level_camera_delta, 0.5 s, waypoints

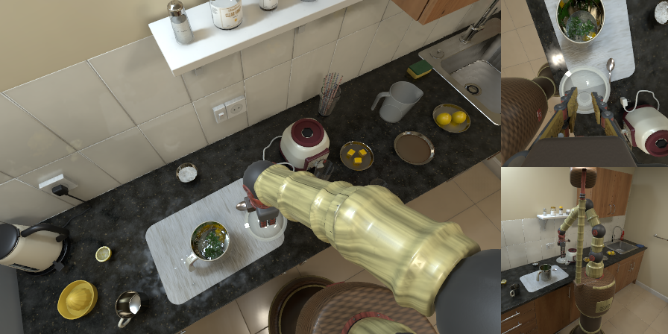R 2 797 213, 1 100 0, -26 0 97, 29. Base. Camera 1062, -5 90 42, 100 5 0

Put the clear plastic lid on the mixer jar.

R344504457500500501471 B500500500
